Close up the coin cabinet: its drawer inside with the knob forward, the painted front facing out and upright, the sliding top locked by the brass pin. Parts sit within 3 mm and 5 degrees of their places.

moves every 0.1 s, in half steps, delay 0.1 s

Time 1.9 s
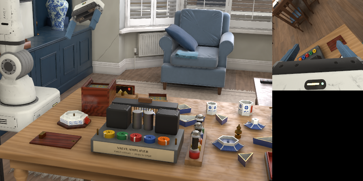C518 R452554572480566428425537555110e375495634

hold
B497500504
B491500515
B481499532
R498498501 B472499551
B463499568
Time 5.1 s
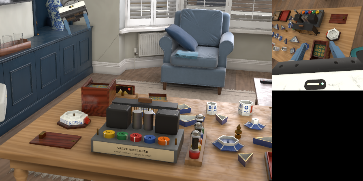C518 R446565636534570437406530483065e341496646

R565556534504460509500
R563554534501460511500
R561552533501460511500
R560552533501460511500
R558552532500462508500
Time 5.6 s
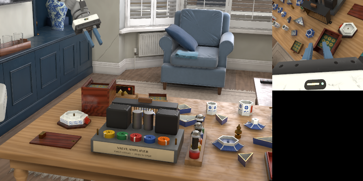C518 R462579645546575453415522452027e352498649

R558552532498462508500
R558552532497460510500
R558550530497460510500
R558550530497460510500
R560552533497460510500
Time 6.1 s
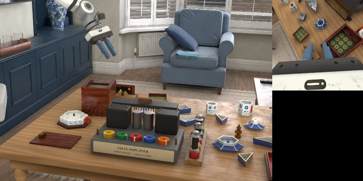C518 R477593653553579469435515426027e366502652

R559554535495462509500
R560556533494462509500
R561556533494462509500
R565558534494460509500
R569560537494460507500
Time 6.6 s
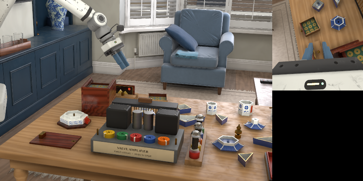C518 R492607662554582484462507408027e382510654

R567562537494462507500
R559560528495468505500
R548556521495476503500
R534546511498486501500
R521534506
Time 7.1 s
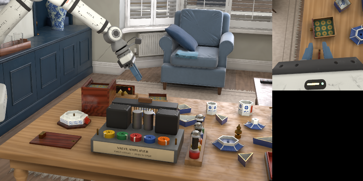C518 R507622669553585495491500400027e398523656

R510518501500498500500
hold
hold
hold
hold
R528514503
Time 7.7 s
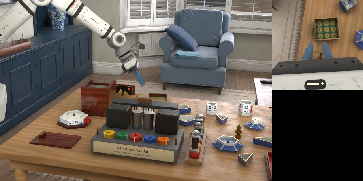C518 R510627670553585497493500400027e402527657

R554530506
R561548504502502501500
R547552502
R529544500
R521536499
